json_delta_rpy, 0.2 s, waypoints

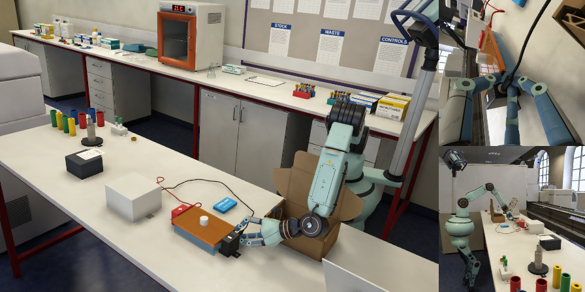R 494 -314 935, -7 -88 -47, 18 46 -87, 13, tips 0 -29 146, 8 3 148, -5 4 148. Base. Camera 1447 -126 1697, -87 -26 -41, -31 95 5

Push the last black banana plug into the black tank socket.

{"arm": {"position": {"x": -4.9, "y": 1.5, "z": 1.0}, "rotation": {"roll": -0.1, "pitch": 0.0, "yaw": -0.2}, "grip": 0.00, "thumb": {"thumb_x": 0.0, "thumb_y": 5.0, "thumb_z": 0.0}, "index": {"index_x": -3.0, "index_y": -1.0, "index_z": -2.0}, "middle": {"middle_x": 1.0, "middle_y": -1.7, "middle_z": -1.3}}, "base": {"forward": -0.1, "left": 0.1, "turn_left": 0.0}}
